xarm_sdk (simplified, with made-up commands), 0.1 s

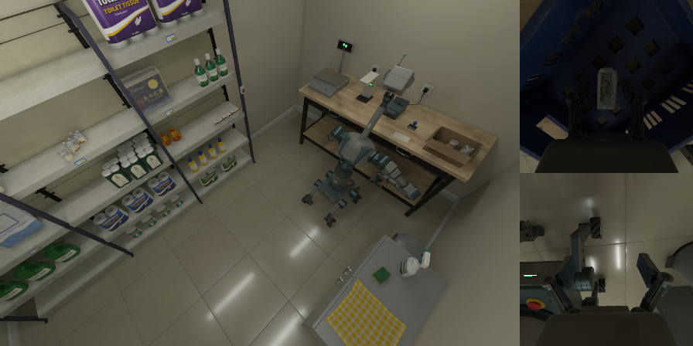R 248 -253 419, 8 1 -100, 0 -100 -1, 96. L 628 302 312, 35 0 -94, 0 -100 0, 54. Base. Camera -1245 -505 2365, 30 48 -82, 78 -62 -8
right.set_servo_cartesian([248.1, -253.3, 419.0, -179.6, -4.6, -0.2])
right.set_gripper_position(850)
left.set_servo_cartesian([627.6, 301.6, 312.3, -179.9, -20.3, -0.1])
left.set_gripper_position(482)
base.move(0.0, 0.0, 0.0)

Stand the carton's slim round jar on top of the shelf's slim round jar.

right.set_servo_cartesian([248.1, -253.1, 419.1, -179.6, -4.6, -0.2])
left.set_servo_cartesian([621.1, 301.6, 345.5, -180.0, -20.4, -0.1])
base.move(-0.1, 0.2, 0.0)
